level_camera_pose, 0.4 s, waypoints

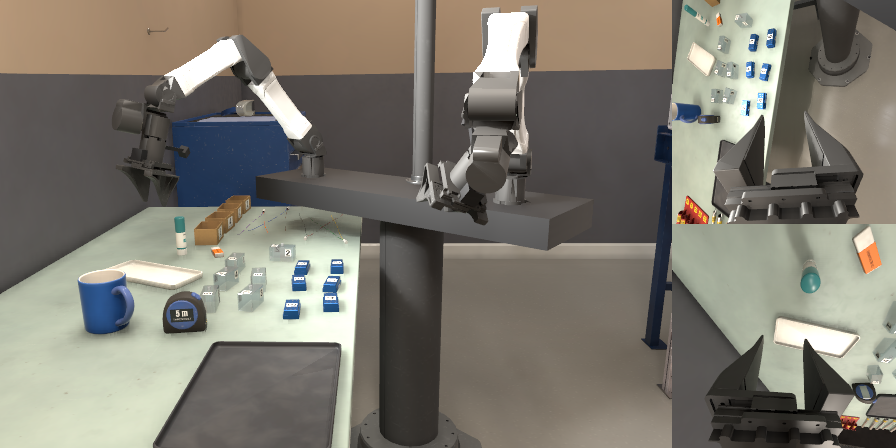R -438 276 1396, -22 96 -17, 90 13 -41, 54. L 172 214 1035, -41 77 48, 91 37 19, 54. Camera 428, 0 24 97, 100 2 0
R390569599478596483590513459054 L543554509459577548591537519054

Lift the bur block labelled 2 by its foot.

R404574571477593470594513469054 L530556516449559562584518552054
